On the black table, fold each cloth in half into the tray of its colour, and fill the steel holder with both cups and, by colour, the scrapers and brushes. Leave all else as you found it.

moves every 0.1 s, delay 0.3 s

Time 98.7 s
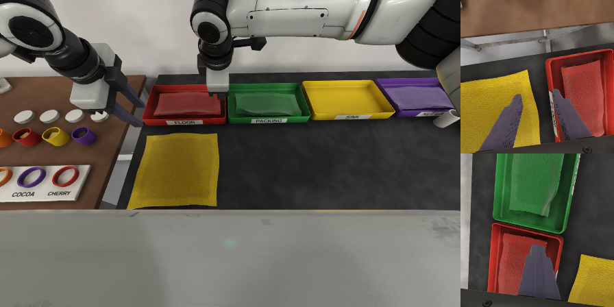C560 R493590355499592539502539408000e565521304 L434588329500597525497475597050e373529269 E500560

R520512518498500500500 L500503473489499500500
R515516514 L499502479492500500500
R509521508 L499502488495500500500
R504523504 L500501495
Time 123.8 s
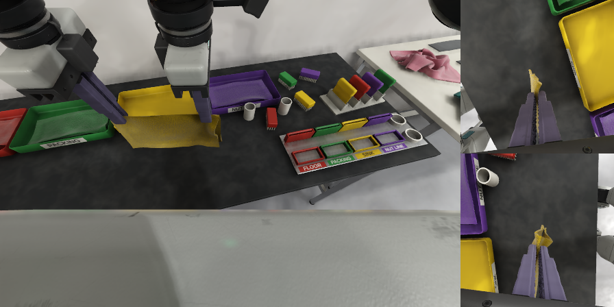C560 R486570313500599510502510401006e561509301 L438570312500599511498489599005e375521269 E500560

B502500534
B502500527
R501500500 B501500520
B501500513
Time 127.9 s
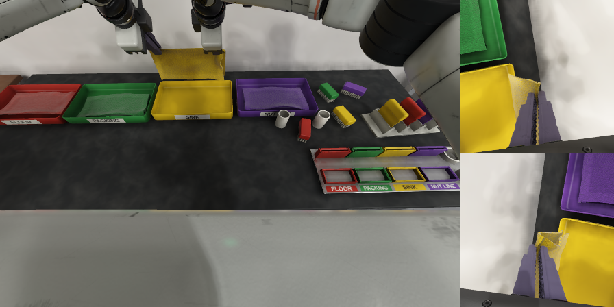C560 R488573390499576565501565424006e550518303 L440573390499576565499435576005e392528289 E500560

R501508502501500500500 L500509501
R500506501 L500506501501500500500
hold
hold
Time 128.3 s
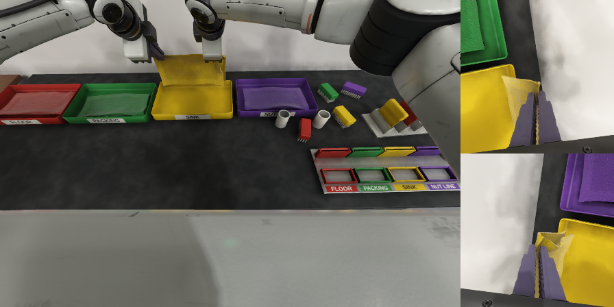C560 R487579392499575567501567425006e549522304 L440579391499575566499434575005e392532289 E500560

hold
hold
hold
hold
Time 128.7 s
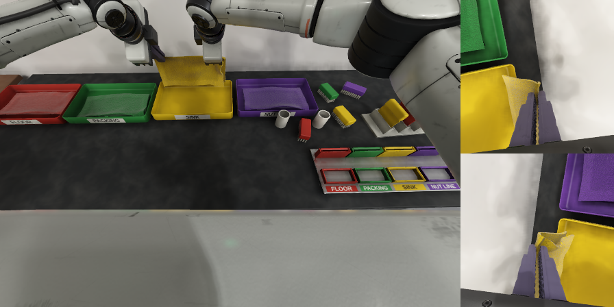C560 R487580392499574567501567426006e549523304 L440580391499574567499433574005e392532289 E500560

hold
R500503501 L500503501
R500506501501500500500 L500506501
R500511502 L500511502501500500500
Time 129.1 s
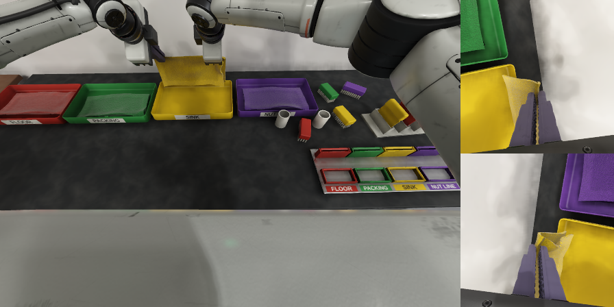C560 R487580392499574567501567426006e549523304 L440580391499574567499433574005e392532289 E500560

R501514502501500500500 L500513502
R500515499 L499514499501500500500
R500513496501500500500 L500513496501500500500
R501512492 L500512492
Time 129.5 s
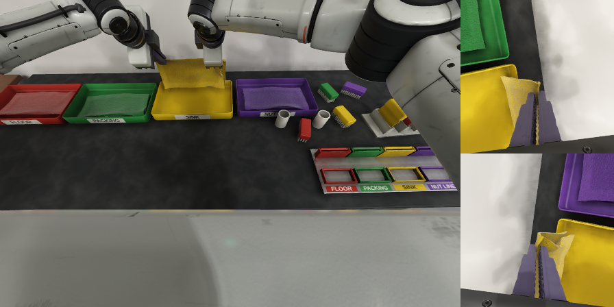C560 R487583393499574568501568426006e549524304 L440583392499574567499433574005e392533289 E500560

R501512489 L500511489
R500511487 L499511488
R500510487e506499500 L500511487
R501510487e506498500 L500510487
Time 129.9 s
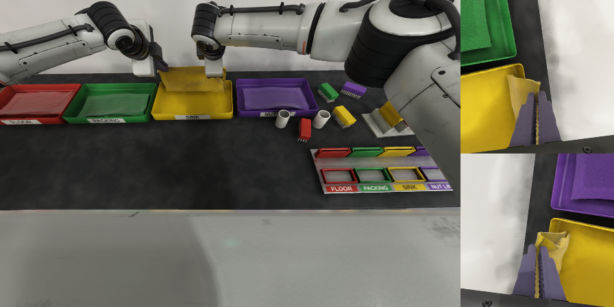C560 R487589390499573568501568427006e551527304 L440589389499573568499432573005e390536288 E500560

R501510487e505498500 L500511486
R500511487e504501500 L500511486
R500511487 L500511487e495502495
R501511487 L500510488e495501495
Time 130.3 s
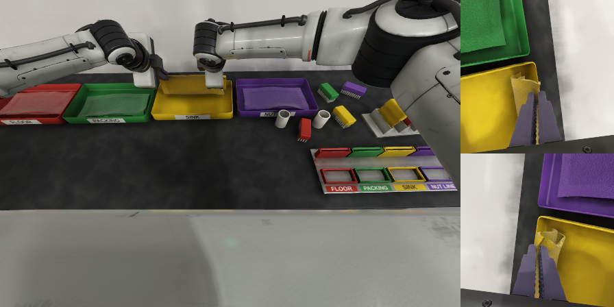C560 R487593384499573569501569427006e553527305 L440593384499573568499432573005e388538286 E500560

R501511488 L500511488e495502495
R500513488 L500513488
R500512488 L500512488
R501512488 L500512488
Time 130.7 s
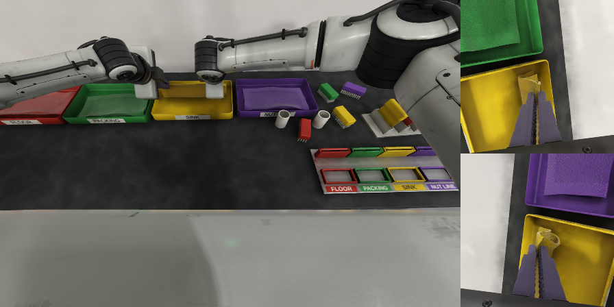C560 R488598379499573568501568427006e555528305 L440598378499573568499432573005e385539283 E500560

R500512488 L500512489
R500513489 L500513489
R500513489 L500513489
R501511490 L500511490
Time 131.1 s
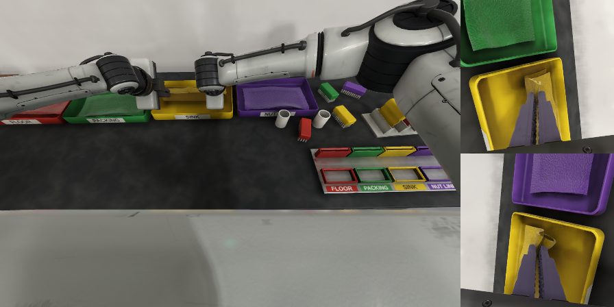C560 R488603373499573568501568427006e556529305 L440603373499573568499432573005e383541281 E500560

R501508492 L500508492
R500507494 L500506494
R500505496 L499505496
R500502498
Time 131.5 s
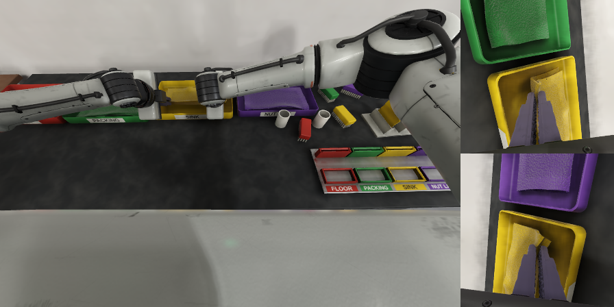C560 R488609369499573568501568427006e557532305 L440609368499573568499432573005e381544279 E500560

hold
hold
R500500500500500500515 L500500500500500500516
hold
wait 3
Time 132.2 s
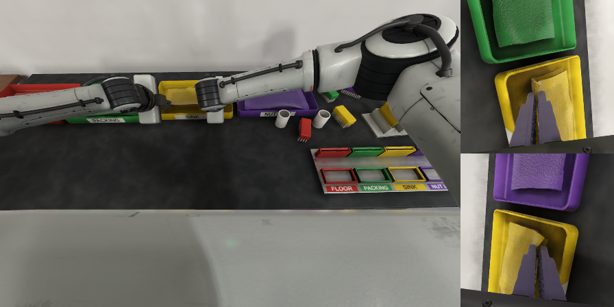C560 R488610367499573568501568427006e557533305 L440610367499573568499432573005e381545278 E500560

hold
hold
hold
R500498498 L501498498
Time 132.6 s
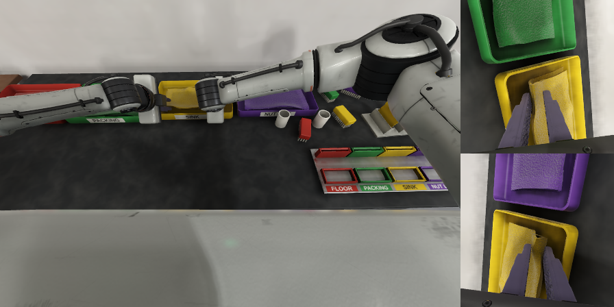C560 R488610367499573568501568427021e557533305 L440610367499573568499432573021e381545278 E500560

R500496496 L501496496
R500493494 L500493494
R500491492 L500491492
R500488489 L500488489
R500486487 L500485487
R500483486e504484499 L500482486
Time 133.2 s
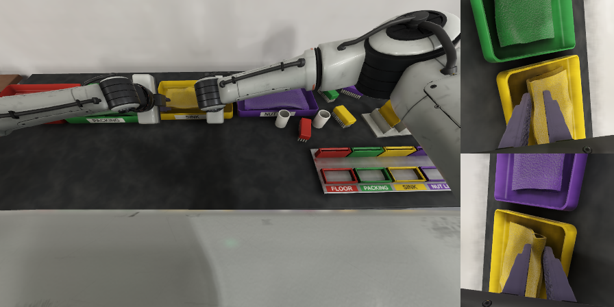C560 R488608365499573568501568427021e558531305 L440608365499573568499432573021e380543277 E500560

R501481486499500500500 L499481486
R501480486494500499500 L500481486494500500500
R500480487488500499500 L500480488489500500500
R500481490487500500500 L501481490487500500500
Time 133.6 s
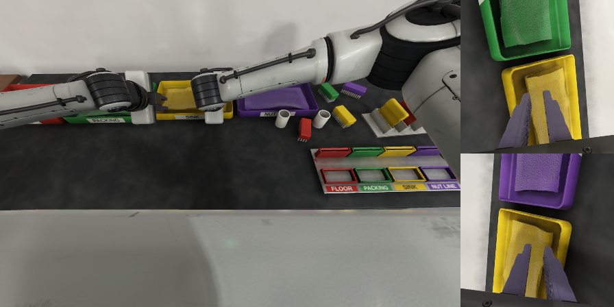C560 R488602360499573568501568427021e559527305 L440602360499573568499432573021e378541274 E500560

R500483492488501500500 L501483491488500500500
R500486493490501500500 L500486493489500500500
R499487494491500500500 L500488495491500500500
R500489496493500500500e500499500 L501490496493500500500e505489506
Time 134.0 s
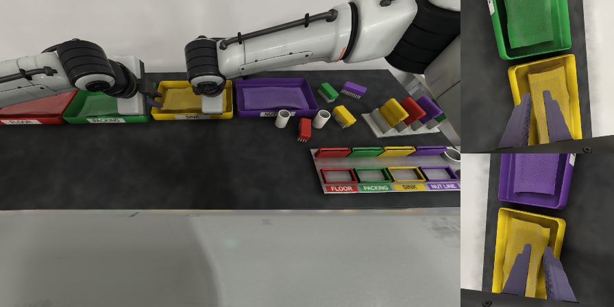C560 R488593355499581558501558419021e561521304 L440594354499581558499442581021e377536275 E500560

R500492497495500500500e499495499 L501491496494500500500
R501495497496500500500 L500494497496500500500
R500496498497500500500 L500496498497500500500
hold
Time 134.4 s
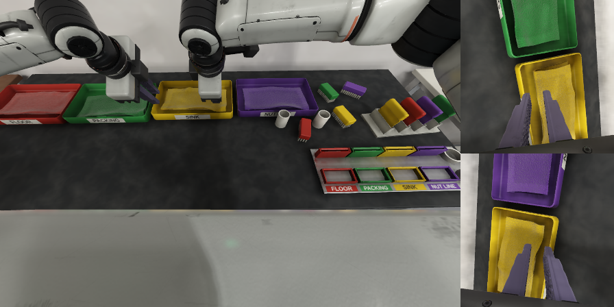C560 R488588352499589546501546411021e561519304 L441588352500589547499453589021e379532277 E500560

hold
hold
R502500500499502500540 L499499498500499500529
R505499499499504501540 L498498495499500500500
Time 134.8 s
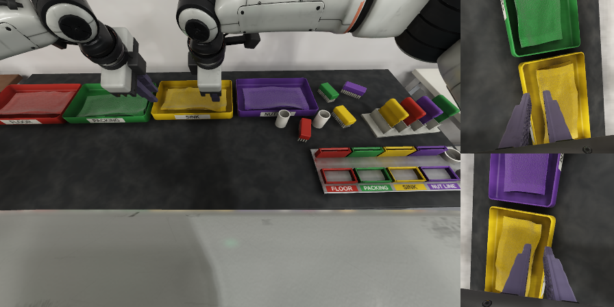C560 R488586351499591542501542409021e561518304 L441586351499591542499458591021e380530278 E500560

R509499499498507502540 L497496492498500500500
R512499500497509503536 L495495489498500500500
R515500500497512503500 L494494486497500500500
R518499499496514503500 L494493484496500500500
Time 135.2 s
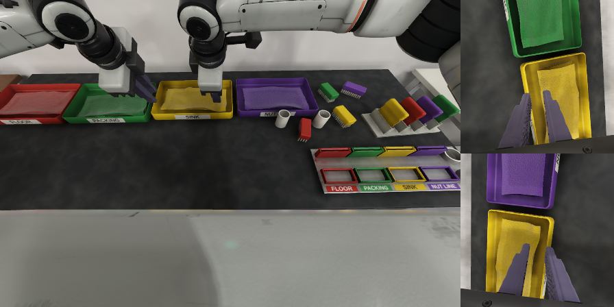C560 R490586351500591541497541409037e562518304 L440585349499591541499459591028e380530278 E500560

R518499498496514504500 L494493484496500500500
R518499499496515504500 L494493484496500500500
R517499499495515503500 L494492484495500500500
R517499499495514503500 L494492484495500500500
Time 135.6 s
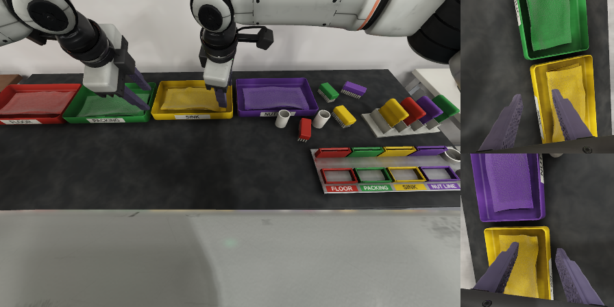C560 R496585351503593536478536409062e566518303 L437582343499593537499463593050e378529275 E500560

R518500499496514504500 L493493483496500500500
R518499499496515504500e512498498 L494493483496500500500
R517499498496515503500 L494493484496500500500
R518499499496514503500 L493493484496500500500
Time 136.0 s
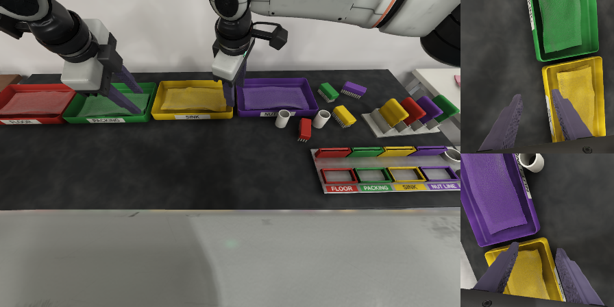C560 R504585350504596529456528415062e570519303 L435579336500595531499469595050e375527272 E500560

R517500499496514504500 L493493483496500500500
R517498500496514504500 L494493483496500500500
R517498499495514504500 L494493484495500500500
R517499499495515503500 L494493484495500500500
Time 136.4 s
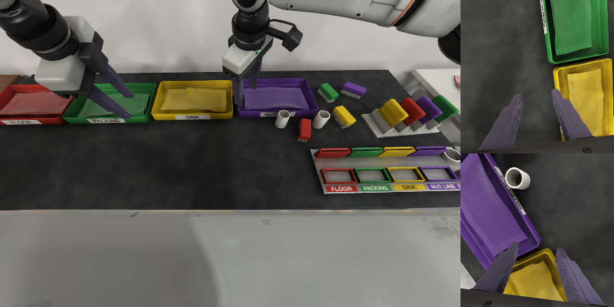C560 R512585350505597522437520425062e576519302 L432576328500597526499474597050e373527268 E500560

R517500499496515503500 L494492484496500500500
R517499499496514504500 L494492483496500500500
R518500499496514504500 L494493484496500500500
R519503499496514503500 L494493484496500500500
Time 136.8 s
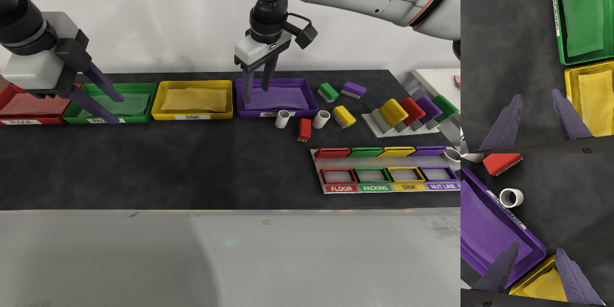C560 R519584349503599514421511440062e581520301 L429573321500598519499481598050e371526265 E500560

R521507499496515502500e513501495 L493494484495500500500
R523508499497515501500 L494494485495500500500e499495495
R524509500497515500500 L494494485495500500500
R525512500497515500500 L494494485495500500500
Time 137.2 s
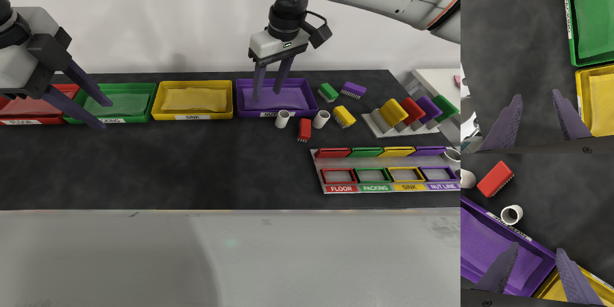C560 R527585349500600508409503459062e587522299 L426570314500599514499486599050e369525261 E500560

R524512500497514500500 L494495485495500500500
R521510500497513501500 L495495487495500500500
R518508500498511501500 L496495489496500500500
R514507500499509500500 L497496492497500500500
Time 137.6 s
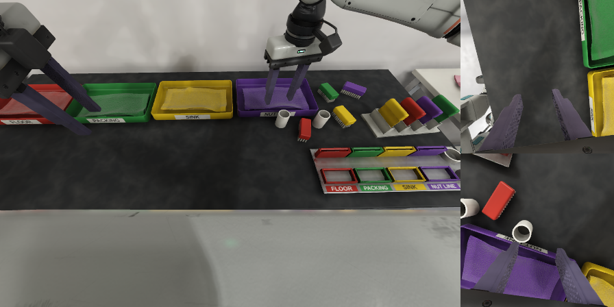C560 R538589349501600504402501481062e593523297 L424567307500600507499493600050e368524258 E500560

R510505499499506500500 L498498494498500501500
R507503500499504500500 L498499496498500501500
L499499497
R501501500
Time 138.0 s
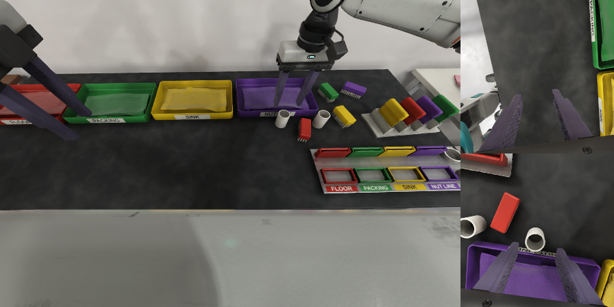C560 R545593349500600501400500496062e598525295 L422565303500600501499499600050e368524257 E500560

L500500500
hold
hold
R499504500
R499510499
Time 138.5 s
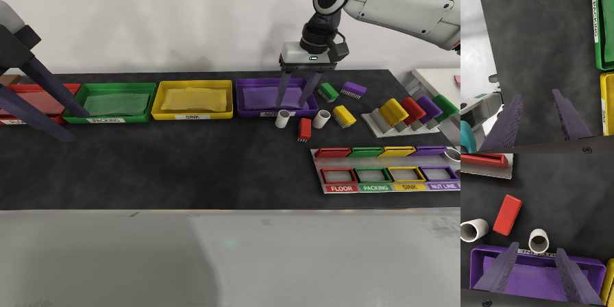C560 R547593349500600500400500499062e599526294 L422565302500600500499500600050e368524257 E500560

R498518499
R499523500
R499523500
R500521500e499507501
R500517500e499505501
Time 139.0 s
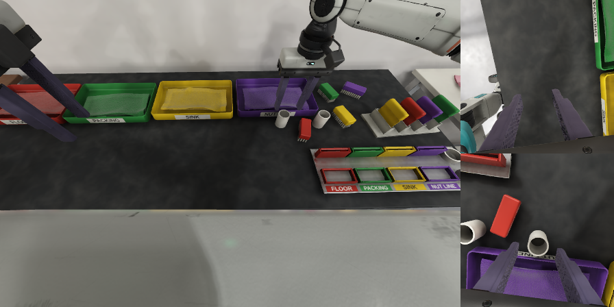C560 R546598349500600500400500499062e599528294 L422565302500600500499500600050e368524257 E500560

R500513500e500505500
R500509500e500504500
R500506500e500502500
R500503500
